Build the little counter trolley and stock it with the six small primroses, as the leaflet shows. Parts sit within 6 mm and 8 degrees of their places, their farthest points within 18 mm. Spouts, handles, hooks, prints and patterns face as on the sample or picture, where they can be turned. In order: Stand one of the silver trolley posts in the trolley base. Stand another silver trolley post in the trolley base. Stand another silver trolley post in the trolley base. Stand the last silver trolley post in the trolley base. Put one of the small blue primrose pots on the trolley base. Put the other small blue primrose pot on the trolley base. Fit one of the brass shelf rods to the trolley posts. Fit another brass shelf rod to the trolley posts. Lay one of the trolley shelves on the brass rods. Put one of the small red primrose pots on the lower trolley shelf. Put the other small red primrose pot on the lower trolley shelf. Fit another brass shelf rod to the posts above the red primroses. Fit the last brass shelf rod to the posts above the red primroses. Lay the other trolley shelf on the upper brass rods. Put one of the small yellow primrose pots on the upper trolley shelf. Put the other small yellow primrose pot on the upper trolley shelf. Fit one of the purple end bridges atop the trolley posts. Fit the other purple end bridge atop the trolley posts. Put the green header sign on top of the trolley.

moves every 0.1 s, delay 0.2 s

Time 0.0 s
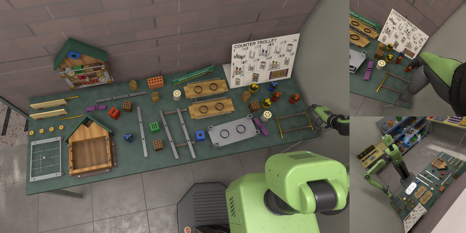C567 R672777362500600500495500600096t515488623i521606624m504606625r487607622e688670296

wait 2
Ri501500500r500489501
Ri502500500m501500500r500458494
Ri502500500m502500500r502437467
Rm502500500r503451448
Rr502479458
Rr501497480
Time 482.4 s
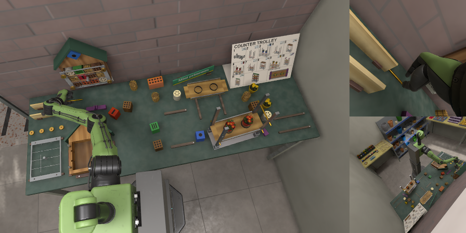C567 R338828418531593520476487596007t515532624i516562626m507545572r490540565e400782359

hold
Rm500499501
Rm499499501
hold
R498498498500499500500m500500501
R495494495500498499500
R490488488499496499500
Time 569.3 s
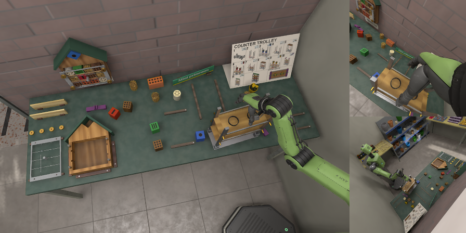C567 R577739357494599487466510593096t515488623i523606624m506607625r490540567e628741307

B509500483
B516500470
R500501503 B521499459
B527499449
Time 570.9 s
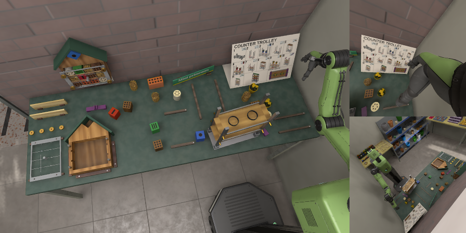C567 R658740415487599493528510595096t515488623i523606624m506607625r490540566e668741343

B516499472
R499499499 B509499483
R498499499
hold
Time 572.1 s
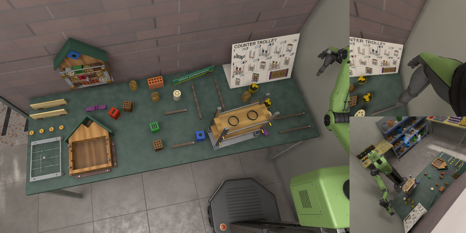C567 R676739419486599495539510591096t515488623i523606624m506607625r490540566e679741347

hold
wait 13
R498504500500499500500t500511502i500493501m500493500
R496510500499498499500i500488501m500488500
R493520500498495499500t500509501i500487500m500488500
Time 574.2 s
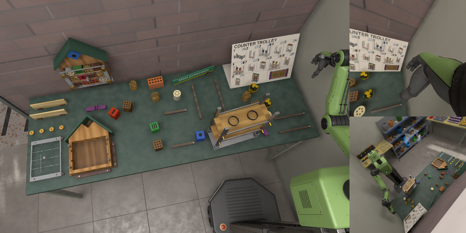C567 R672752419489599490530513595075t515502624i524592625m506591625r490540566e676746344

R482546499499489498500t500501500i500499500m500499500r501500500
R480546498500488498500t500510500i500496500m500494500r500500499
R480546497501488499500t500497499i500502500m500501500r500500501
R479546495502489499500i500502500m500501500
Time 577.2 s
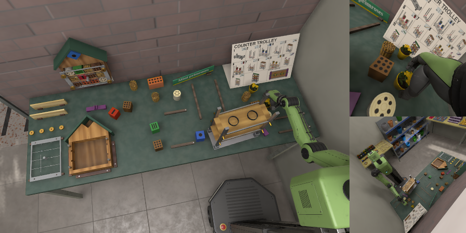C567 R643830413500600500481500598069t515505624i524589625m506589625r490540566e661768318

hold
R500501500
hold
hold
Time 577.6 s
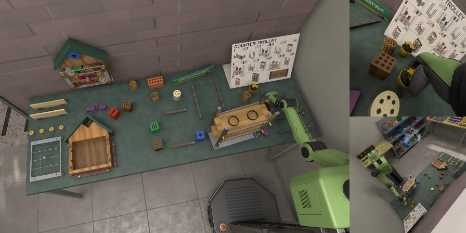C567 R643834413500600500481500598069t515505624i524589625m506589625r490540566e661768320

Rt500507500i500495500m500495500
hold
Rt500506500i500495500m500495500
Rt500505500i500495500m500495500
Rt500504500i500495500m500495500
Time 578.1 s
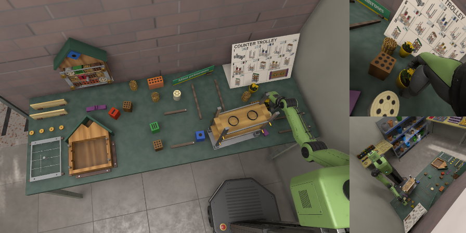C567 R643834413500600500481500598058t515511624i524584625m506585625r490540566e661768320

Rt500504500i500495500m500495500
Rt500504500i500495500m500495500
Rt500504500i500495500m500495500
Rt500499500i500498500m500495500
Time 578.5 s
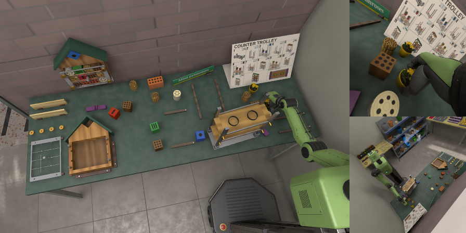C567 R643834413500600500481500598049t515515624i524579625m506579625r490540566e661768320

Rt500502500m500499500
Rt500507499i500498499m500498499r500500499
Rt500512499i500496499m500497499r500500497
hold
Rt501510499i499494500m500495499r500500497
Rr500500497
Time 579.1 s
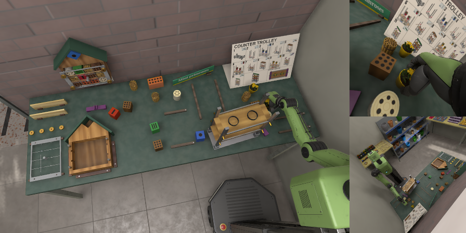C567 R643834413500600500481500598045t515517624i524577625m506577625r490540564e661768320

hold
Rr500501497
Rr500498499
Rr500498499
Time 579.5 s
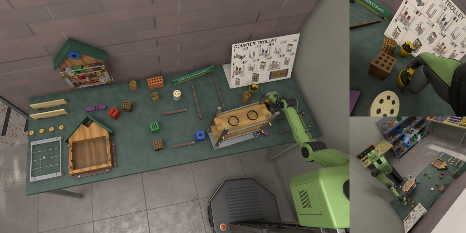C567 R643834413500600500481500598045t515517624i524577626m506576625r490540560e661768320

hold
Rr500499500
Rr500499501
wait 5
R500496500
R500491500
R500485500
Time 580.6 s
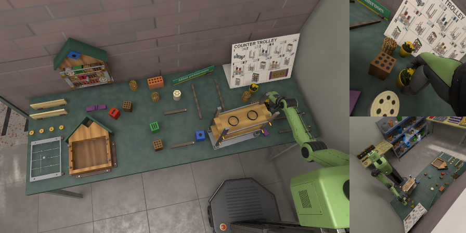C567 R643834413500600500481500598045t515517624i524577626m506576625r490538560e661768319

R500481499
R500475500
R500470500
R500469500
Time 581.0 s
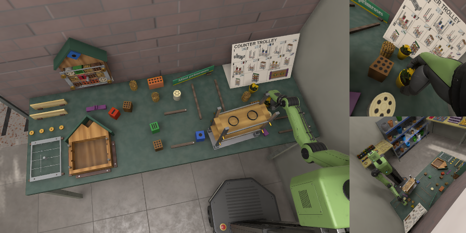C567 R643827413500600500481500598045t515517624i524577626m506576625r490538560e661769318

R499473500
R499480500500500500500
R500487500
R500494500
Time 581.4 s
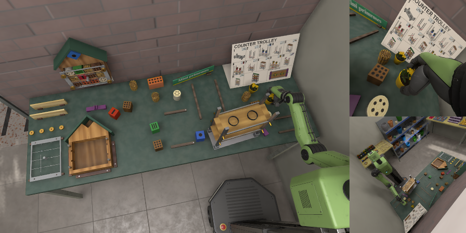C567 R643815413500600500480500598045t515517624i524577626m506576625r490538560e661769317

hold
hold
hold
hold
R500495503
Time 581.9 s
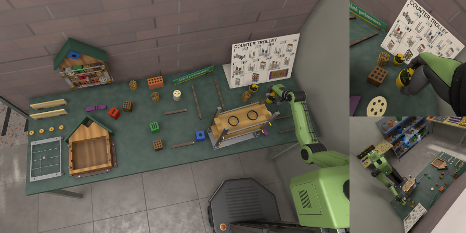C567 R643813413500600500480500598045t515517624i524577626m506576625r490538560e661769317

R501490506501500499500
R503480512
R504471516501499498500
R504461520502499498500
R504455521503500499500
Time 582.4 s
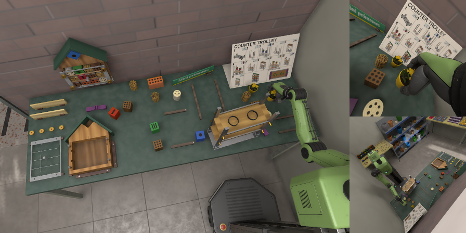C567 R644807416501600501480499598045t515517624i524577626m506576625r490538560e661766322

R504451520503500499500
R503450517503500499500
R502449515503501500500
R501449512503501501500
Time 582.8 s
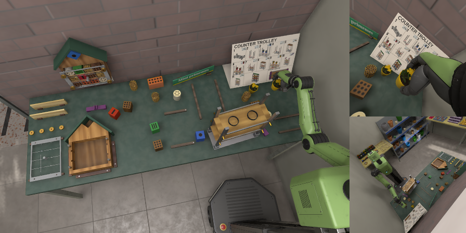C567 R646787425503600505479496598045t515517624i524577626m506576625r490538560e662759331

R500450508503501501500
R498452505503501501500
R498459503503501502500
R497467501503501502500
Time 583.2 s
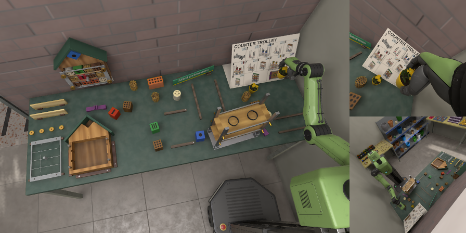C567 R647766430502600509481491598045t515517624i524577626m506576625r490538560e661752339

R498478499
R498487499501500501500
R499494499
hold
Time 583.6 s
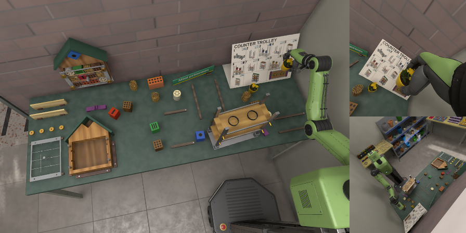C567 R646753430500599513482487598045t515517624i524577626m506576625r490538560e660749341

hold
hold
B498500503
B493500514
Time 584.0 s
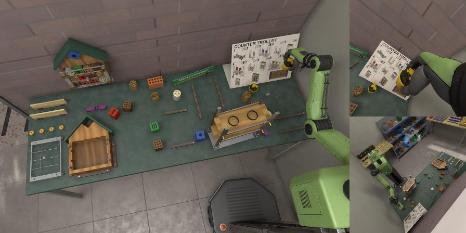C567 R645752430499599513482487597045t515517624i524577626m506576625r490538560e660749341

B487500529
R498499498 B480499544
B473499555
B468498564
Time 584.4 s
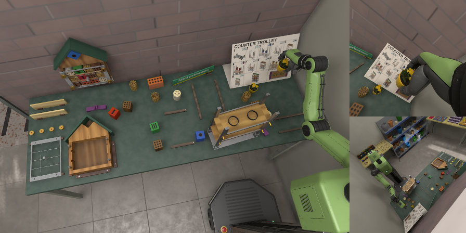C567 R633753426498599513475487596045t515517624i524577626m506576625r490538560e654749338

B466498570
R500499499 B465498573
B465498572
B466498569
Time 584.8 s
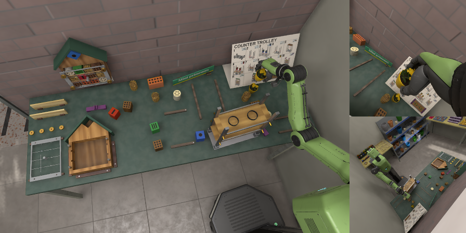C567 R600752409496599512456487589045t515517624i524577626m506576625r490538560e639749327

B470498562
B475498553
R501500501 B481499540
B487499525
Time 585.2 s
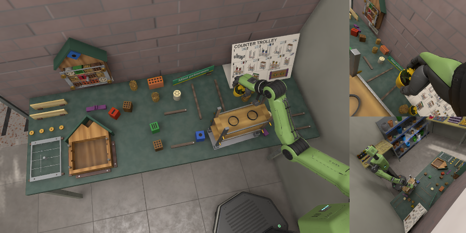C567 R574752387493599512440487579045t515517624i524577626m506576625r490538560e628749315

R501501502 B494500510
hold
hold
hold
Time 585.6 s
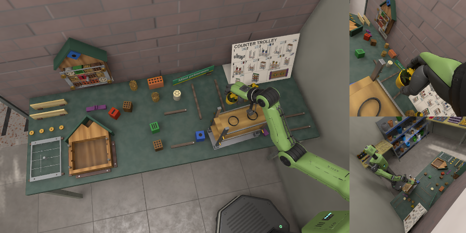C567 R569752381493599511436487576045t515517624i524577626m506576625r490538560e626749312

hold
R500499499
hold
hold
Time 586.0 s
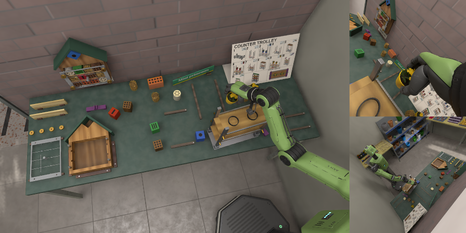C567 R569752382493599511436487576045t515517624i524577626m506576625r490538560e626749312

R502498499500501500500
R505496496499501500500
R508497486498500499500
R509501476496499499500
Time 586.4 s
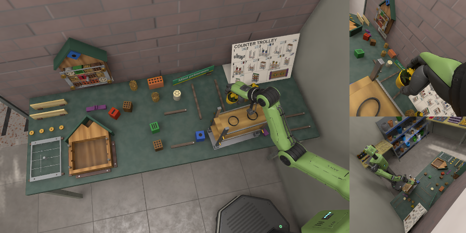C567 R570752381493599511437487577045t515517624i524577626m506576625r490538560e626749312

R507507469495497498500
R504510466494495497500
R502510469494495496500
R502509476495496497500
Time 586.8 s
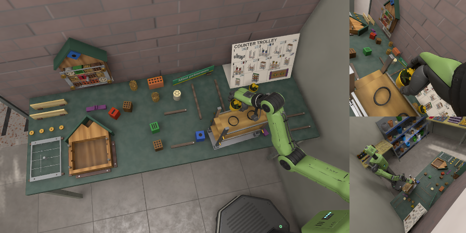C567 R573754369495600504434494574045t515517624i524577626m506576625r490538560e626754306

R501507484497497498500
R501504490498498499500
R500501495499499499500
hold
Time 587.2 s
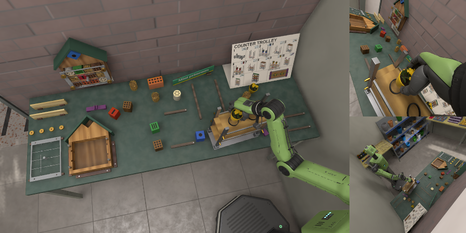C567 R573757361498600499430499572045t515517624i524577626m506576625r490538560e625756302

hold
hold
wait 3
R500504500
R500509500
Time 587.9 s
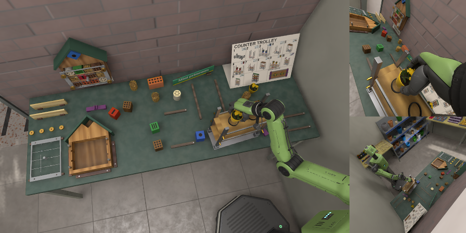C567 R573757360499600498430500571045t515517624i524577626m506576625r490538560e625756302

R500514501
R500515501
R500513500
R500510500
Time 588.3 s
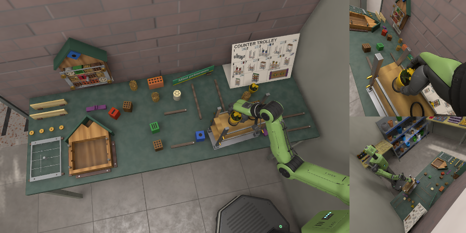C567 R573762361499600498430500571045t515517624i524577626m506576625r490538560e627758300

R500507500
R500505500
R500503500
hold
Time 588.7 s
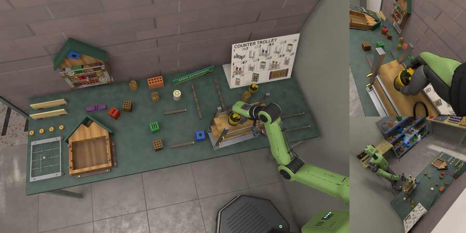C567 R573766361499600498430500571045t515517624i524577626m506576625r490538560e627760299

hold
Rt498490500i500505500m500505501r500499501
Rm501505501
Rt498490499i499505500m501505501
Rt499493499i499505500m500504500r500499501
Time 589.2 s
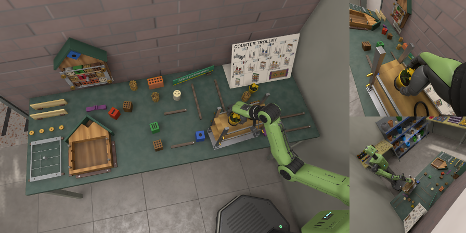C567 R573766361499600498430500571054t514510624i524580626m506580626r490537561e628760299

Rt499497500i498505500m498503500
Rt500500501i499505500m498503500
Ri499505500m498503500
Ri499505499m499503499
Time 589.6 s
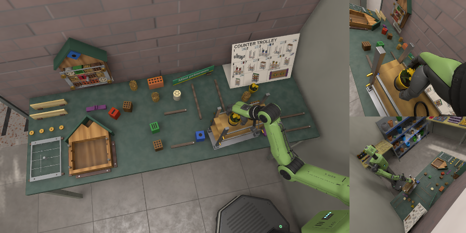C567 R573766361499600498430500571065t513504624i522585626m506584626r490536562e628760299

Ri499503500m499503500
Rm500503500
Rm500503500
Rm500503499
hold
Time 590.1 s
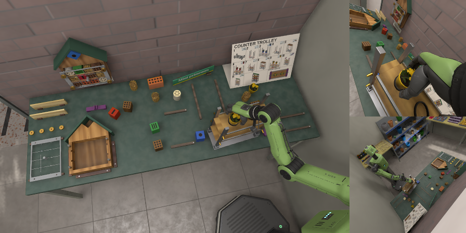C567 R573766361499600498430500571069t513506625i521591626m504590626r490536562e628760299

R500495500
R500489500
R499482500
R499477500
R501471500
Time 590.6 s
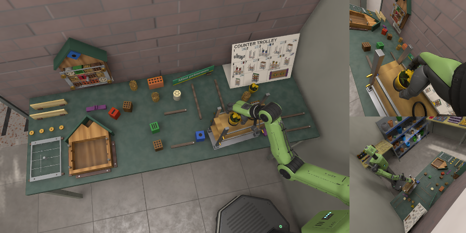C567 R573762361499600498430500571070t513506625i521590626m504591625r490536562e626758300

R504466501500501500500
R517466505501504500500
R531470509503508499500
R538475513505510499500
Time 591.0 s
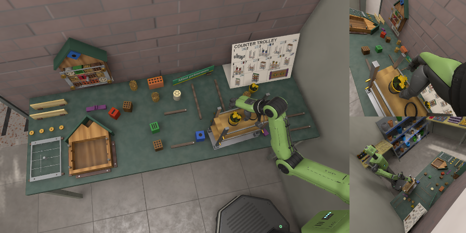C567 R576749362499600499432500573070t513506625i521590626m504591625r490536562e625753306

R537480516506509500500
R531485515507508500500
R523488513506506499500
R516492510504504499500
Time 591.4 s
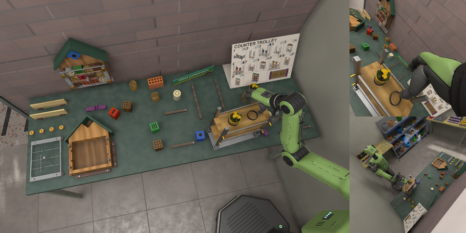C567 R591739368499600508442493581070t513506625i521590626m504591625r490536562e633752313

R510495507502502499500
hold
R501499501
hold
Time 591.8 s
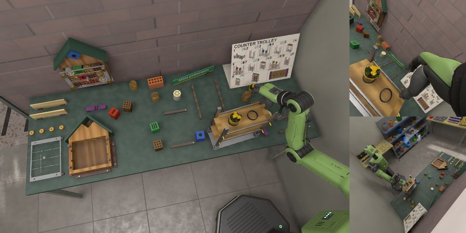C567 R596737371501599512445491583070t513506625i521590626m504591625r490536562e636751316

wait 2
B500500498
B500500497
hold
B506500493
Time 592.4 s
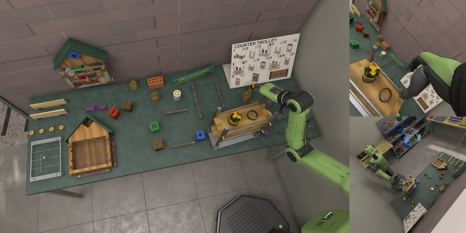C567 R597737371501599512445491583070t513506625i521590626m504591625r490536562e636751316

B517500483
R499501502500500500500 B531499469
R499503504 B543498457
B553498448
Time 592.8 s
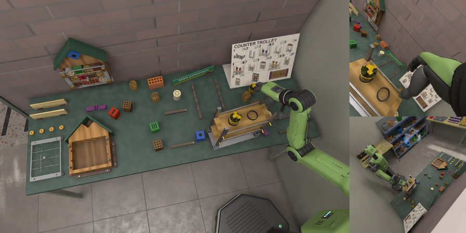C567 R599736375501599512448490585070t513506625i521590626m504591625r490536562e637751321

B560497442
R500500501500500500500 B563496437
R501500501 B563496437
B561497442
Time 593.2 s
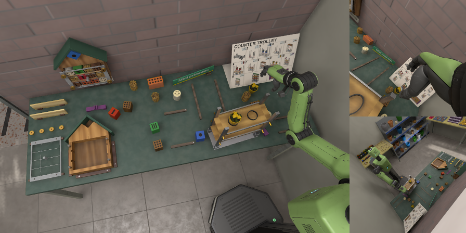C567 R610737397503599512460491591070t513506625i521590626m504591625r490536562e640752336

B555497447
B547498453
B536498464
B524499478
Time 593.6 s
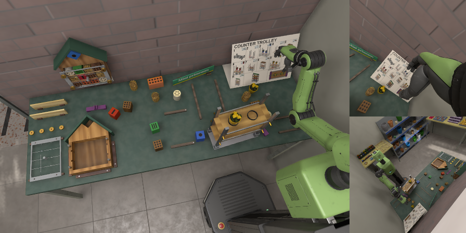C567 R632738426506599510479491597070t513506625i521590626m504591625r490536562e650752361

R500498496 B510499491
R498498497
hold
R500498498
